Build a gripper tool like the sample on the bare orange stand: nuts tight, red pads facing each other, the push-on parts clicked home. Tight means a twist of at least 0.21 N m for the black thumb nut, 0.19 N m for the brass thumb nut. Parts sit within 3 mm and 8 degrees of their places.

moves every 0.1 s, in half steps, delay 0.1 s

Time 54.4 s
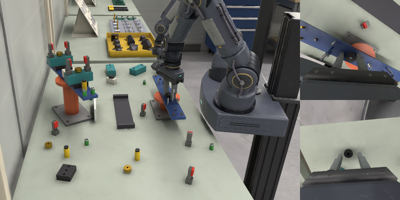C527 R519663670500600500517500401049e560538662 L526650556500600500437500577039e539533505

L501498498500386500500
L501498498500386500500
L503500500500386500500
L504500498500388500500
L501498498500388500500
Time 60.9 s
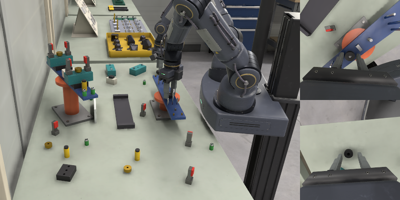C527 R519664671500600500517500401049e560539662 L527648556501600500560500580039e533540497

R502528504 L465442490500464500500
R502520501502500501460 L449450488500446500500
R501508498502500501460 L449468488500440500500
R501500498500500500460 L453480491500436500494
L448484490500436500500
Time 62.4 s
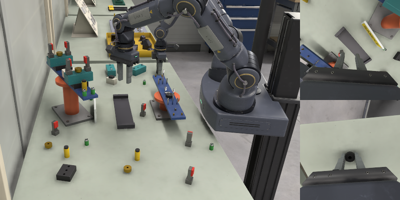C527 R519670672500600500517500401030e556542664 L478630547501600500417501556033e533539499

L444492489502452501500
L458494490500464500500
L473496493499476502500
L490496497
hold
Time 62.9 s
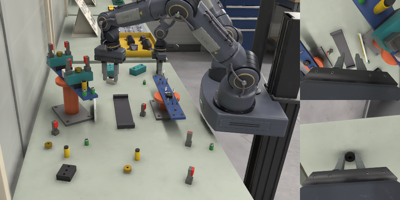C527 R519670672500600500517500401030e556542664 L466628545500600500403500524033e527543503

L501498498500500500500
hold
hold
R501468498500490500500
R502434497500478500500
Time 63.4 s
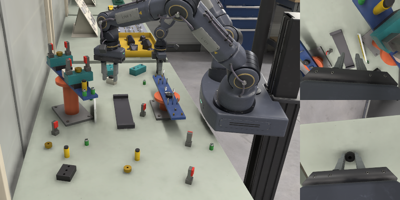C527 R519669671500600500518500402030e556542664 L466628545500600500403500524033e527543503

R504408491500464500500
R503396482500454500500
R500390468500444500500
R503394455500438500500
R503402438500434500500
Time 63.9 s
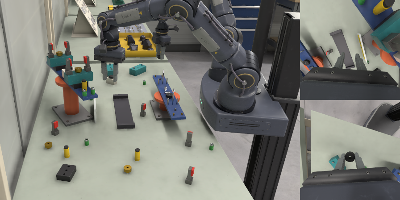C527 R519643666500600500556501417030e572531659 L466628545500600500403500524033e527543503

R506414423498436499500
R505428407498436499500
R506444396498438499500
R506462389500442500500
R504474385500444500500
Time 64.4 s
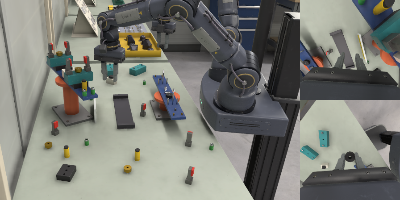C527 R520624643500600500593500463029e586524651 L466628545500600500403500524033e527543504

R504486385498448499500
R506492384498452499500
R506496381497450500500
R508500383497448500500
R506506384500444500500
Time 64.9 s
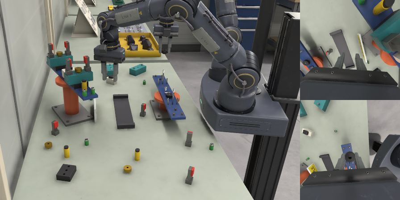C527 R521621612500600500599500512029e581524649 L466628545500600500403500524033e527543504

R505514383500440500500
R504528387498436499500
R506540396497436500500
R506558413499442502500
R505570437499452502500
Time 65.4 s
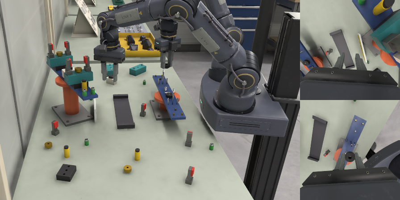C527 R523628582500600500576499565029e559528641 L466628545500600500403500524033e527543503

R504566463497464500500
R502552487497476500500
R502536497499488502500
R502520501
R502510501500500500500
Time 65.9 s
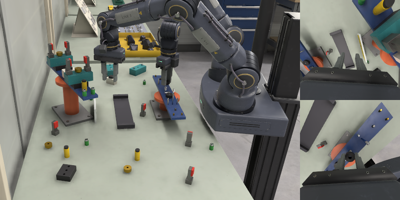C527 R523643575500600500558500582029e544536633 L466628545500600500403500524033e527543503

R502506501
hold
hold
hold
R503500500
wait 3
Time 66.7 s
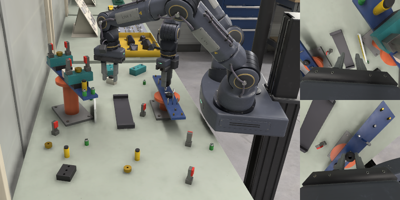C527 R523644575500600500558500582029e543536632 L466628545500600500403500524033e527543503

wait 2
R500500503
R499502504
R500504503
R502506501
R502506501
R502506501
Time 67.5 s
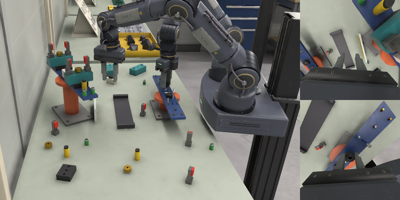C527 R523646575500600500558500582029e543537632 L466628545500600500403500524033e527543503

R503504500
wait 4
R502500501
hold
hold
hold
R503504502
R503508502
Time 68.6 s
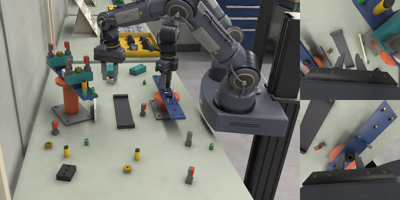C527 R523647575500600500558500582029e542537632 L466628545500600500403500524033e527543503

R502506501
R502504501502508501500
R502502501500548500500
R502502501500594500500
R503502502502616501500
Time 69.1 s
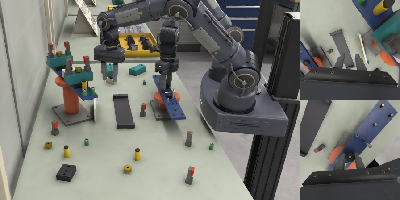C527 R523648575500600499569500572029e542537630 L466628545500600500403500524033e527543503

R502502504500618500500
R500502503500618500500e514486473
R500502503501620498500
R500502503501622498500
R500502503501618498500
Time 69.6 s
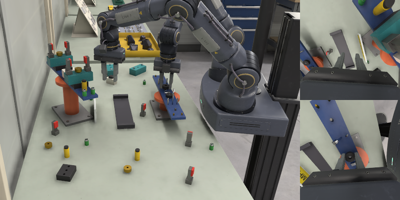C527 R523648575500600499596500472029e548532622 L466628545500600500403500524033e527543503

R500502503500618500500
R500502503500620500500
R502502504500620500500
R502502504500622500500
R502502504501620498500
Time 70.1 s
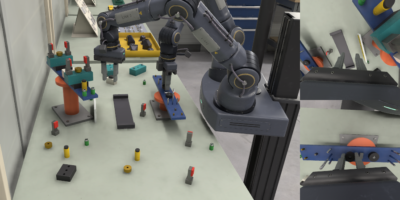C527 R523648575500600500518500402029e554528613 L466628545500600500403500524033e527543504

R502502504500620500500
R502502504500620500500
R502502504501618498500
R502502504500618500500
R502502504500618500500
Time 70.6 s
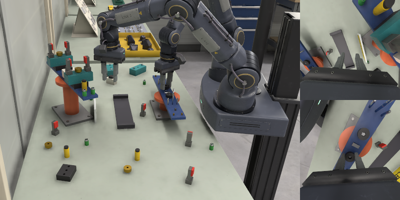C527 R523648575500600500419500441029e561526602 L466628544500600500403500524033e527543504

R502502504501620498500
R502502504501618498500
R502502504500620500500
R502502504500620500500
R502504504501620498500
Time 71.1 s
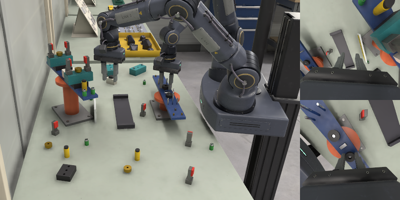C527 R523648575500600500411500545029e568527590 L466628544500600500403500524033e527543504

R502504504501612498500e535528424
R502502504500570500500
hold
R502502504500506500500e500506486
Re501506488
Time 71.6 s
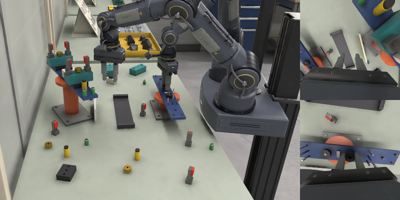C527 R523648575500600500465500594029e575531577 L466628544500600500403500524033e527543504

hold
R502498501
hold
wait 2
R502498501500500500510
hold
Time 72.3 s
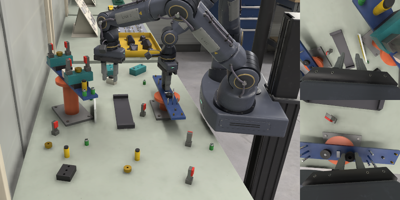C527 R523648575500600500466500594029e575531576 L466628545500600500403500524033e527543504

hold
hold
R503500502500496500500
R503502502500460500500
R502502504500416500500
